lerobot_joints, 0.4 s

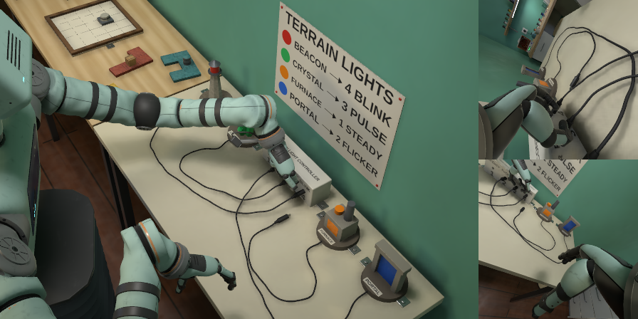R joints 53 72 -40 143 84 -110 112, 419 -207 127, 0 0 -100, 100 0 0, 81, tips 13 -10 103, 18 89 104, 3 90 105. L joints 62 22 -21 65 78 -84 -24, 661 97 46, 23 9 -97, -35 94 0, 13, tips 14 -21 90, 14 -57 91, 6 -36 62. Torso joints 202. Base. Camera 380 -806 1110, 12 68 -72, 99 -17 0
{"right_j1.pos": 52.9, "right_j2.pos": 72.0, "right_j3.pos": -40.0, "right_j4.pos": 143.3, "right_j5.pos": 83.9, "right_j6.pos": -109.8, "right_j7.pos": 111.8, "right_grip.pos": 100, "right_thumb_x.pos": 12.6, "right_thumb_y.pos": -10.3, "right_thumb_z.pos": 103.3, "right_index_x.pos": 17.8, "right_index_y.pos": 89.0, "right_index_z.pos": 104.3, "right_middle_x.pos": 3.4, "right_middle_y.pos": 89.6, "right_middle_z.pos": 105.3, "left_j1.pos": 61.7, "left_j2.pos": 22.0, "left_j3.pos": -20.6, "left_j4.pos": 65.1, "left_j5.pos": 77.7, "left_j6.pos": -83.6, "left_j7.pos": -24.4, "left_grip.pos": 16, "left_thumb_x.pos": 14.2, "left_thumb_y.pos": -21.2, "left_thumb_z.pos": 90.2, "left_index_x.pos": 14.5, "left_index_y.pos": -57.2, "left_index_z.pos": 91.4, "left_middle_x.pos": 5.7, "left_middle_y.pos": -36.2, "left_middle_z.pos": 61.7, "t1.pos": 202.0, "forward.pos": 0.0, "left.pos": 0.0, "turn_left.pos": 0.0}

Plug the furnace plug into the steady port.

{"right_j1.pos": 53.0, "right_j2.pos": 72.0, "right_j3.pos": -40.1, "right_j4.pos": 143.2, "right_j5.pos": 83.9, "right_j6.pos": -109.9, "right_j7.pos": 111.8, "right_grip.pos": 100, "right_thumb_x.pos": 12.6, "right_thumb_y.pos": -10.3, "right_thumb_z.pos": 103.3, "right_index_x.pos": 17.8, "right_index_y.pos": 89.0, "right_index_z.pos": 104.3, "right_middle_x.pos": 3.4, "right_middle_y.pos": 89.6, "right_middle_z.pos": 105.3, "left_j1.pos": 61.3, "left_j2.pos": 16.5, "left_j3.pos": -25.7, "left_j4.pos": 70.4, "left_j5.pos": 68.8, "left_j6.pos": -81.5, "left_j7.pos": -13.5, "left_grip.pos": 16, "left_thumb_x.pos": 14.1, "left_thumb_y.pos": -21.2, "left_thumb_z.pos": 90.2, "left_index_x.pos": 14.6, "left_index_y.pos": -57.0, "left_index_z.pos": 91.5, "left_middle_x.pos": 5.7, "left_middle_y.pos": -36.2, "left_middle_z.pos": 61.9, "t1.pos": 201.9, "forward.pos": 0.0, "left.pos": 0.0, "turn_left.pos": 0.0}
